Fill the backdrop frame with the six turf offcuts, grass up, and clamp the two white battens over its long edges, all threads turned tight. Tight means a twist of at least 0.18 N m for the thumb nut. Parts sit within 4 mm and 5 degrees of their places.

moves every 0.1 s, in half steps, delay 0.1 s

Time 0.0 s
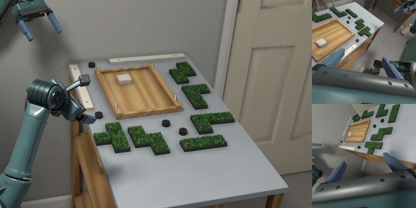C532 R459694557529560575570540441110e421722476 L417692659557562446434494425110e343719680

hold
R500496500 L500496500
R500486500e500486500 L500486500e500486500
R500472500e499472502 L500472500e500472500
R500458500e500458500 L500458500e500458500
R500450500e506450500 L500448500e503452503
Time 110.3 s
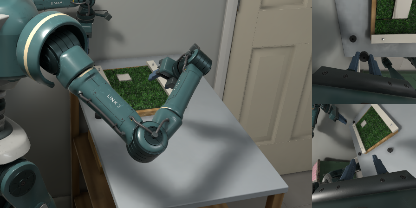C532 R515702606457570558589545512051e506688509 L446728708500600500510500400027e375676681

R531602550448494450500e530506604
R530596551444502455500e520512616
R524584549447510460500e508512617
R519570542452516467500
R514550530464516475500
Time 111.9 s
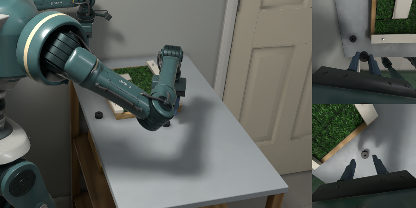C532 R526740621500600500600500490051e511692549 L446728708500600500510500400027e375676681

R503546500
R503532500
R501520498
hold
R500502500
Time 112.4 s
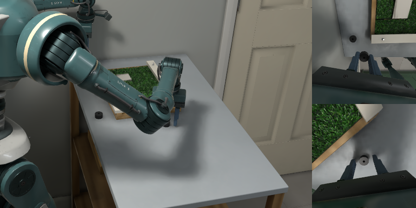C532 R526750621500600500600500490051e509694549 L446728708500600500510500400027e375676681

hold
hold
hold
R500500500500500500465
hold
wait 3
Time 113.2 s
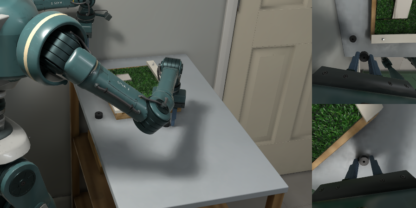C532 R526750621500600500600500490029e509694549 L446728708500600500510500400027e375676681

hold
R500490500 L503500497500490500500
R500476500 L508500491500472500500
R500450500 L517502483500446500500
R502424501e512484502 L525502474500420500500
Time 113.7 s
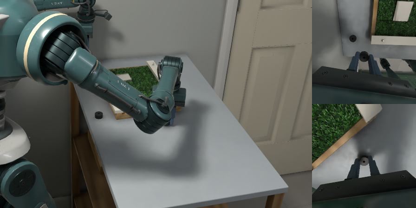C532 R526748621500600500600500490026e509694548 L447728707500600500519500402027e375676681

R504416508500490500500 L530502470502402501500
R505428522499474502500 L533502467502396501500
R512448544500454500500 L533504467499394502500
R518472568500430500500 L531502469500392500500
R522490582500412500500 L530502470500398500500
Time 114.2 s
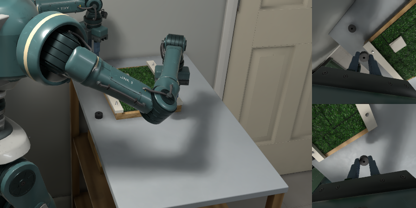C532 R527730626500600500600500508026e513687554 L454728699500600500586500449027e382680677

R524498589501404498500 L526502472500408500500
R524500589501406498500 L519502477499426502500e522518480
R522502579501414498500 L514500486500452500500
R518502562501432498500 L509502492500474500500
R512502539501456498500 L503502497500490500500
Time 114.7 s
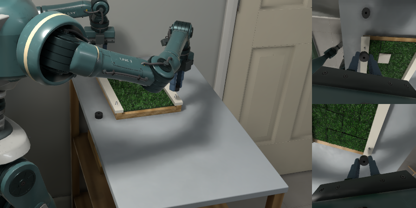C532 R533728648499600500563501578026e509676577 L460729693500600500598500520027e388684673

R505500522501476498500
L500498500500500500500
hold
hold
R500502500500500500500
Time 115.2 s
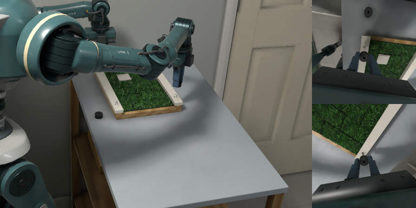C532 R535728653500600500545500589026e506672584 L461729692500600500597500524027e388684672

hold
R500500500
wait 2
R500504500 L500502503
R498510499 L499504507
R497518497 L498508512
R497524497 L497512513503500500500
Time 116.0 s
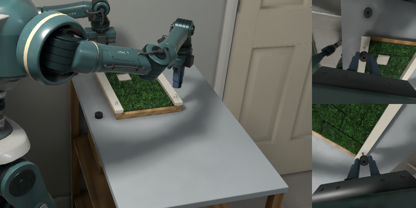C532 R535730653500600500545500589026e506673584 L461729693500600500597500524027e389684672

R498528496500500503500 L497522510
R498528499 L498530506
R500520500500500500500 L499528502
R500512500 L500520500
R500506500 L500510500
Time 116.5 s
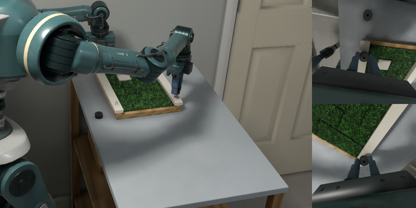C532 R534736653499600500545500589026e505675584 L460735695500600501597500524027e388685672

hold
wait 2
R501500498
L501500498
R501504498 L501504498
R498508499499500502500 L501506498
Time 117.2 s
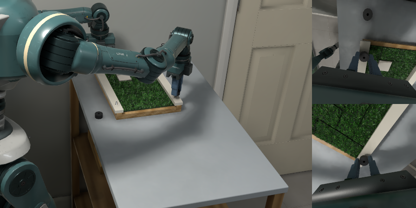C532 R535737653499600500545500589026e505675584 L460736695500600501597500524027e388686671

R498510499 L498508499
R499508502 L498508499
R500506500 L500506500
hold
L500500500
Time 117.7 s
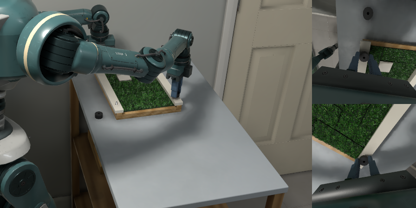C532 R534739652499600500545501589025e504675585 L460738695500600501597500524027e388686671

hold
hold
R500500500 L500502500
R500502500500508500500 L500504500500506500500
R502504501500546500500 L500504500500546500500
R502504501500588500500 L500502500500588500500
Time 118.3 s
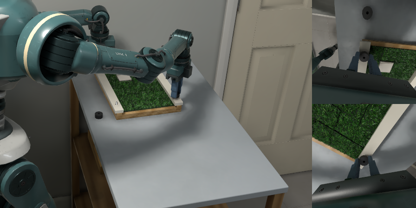C532 R534739652499600500549501587025e504675585 L460739695500600501598499520027e388686671

R502504501500610500500e492512501 L500502500499610502500
R502502501500614500500 L500502500499614502500
R502502501500616500500 L500502500500614500500
R502502501497614500500 L500502500500614500500
R502502501497616500500 L500502500500614500500
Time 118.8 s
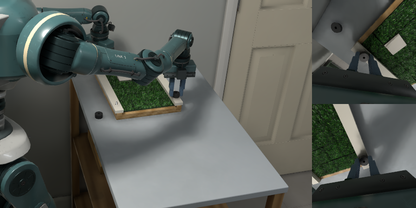C532 R534739652499600500600501507025e503677585 L460739695500600501571500429027e388682674

R502502501499616502500 L500502500500614500500e498492506
R500502500500616500500 L500502500500614500500
R500502500500614500500 L500502500500614500500
R500502500499614502500 L500502500500616500500
R500502500497612500500 L500502500500614500500
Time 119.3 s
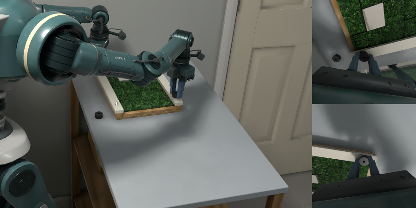C532 R535739652499600500557501418025e502679585 L460739695500600501475501403027e387679676

R500502500497614500500e488508505 L500502500500614500500
R500502500499614502500 L500502500500614500500
R500502500499614502500 L501502498500612500500
R500502500497616500500 L501502498500614500500
R500502500497614500500 L501502498500614500500
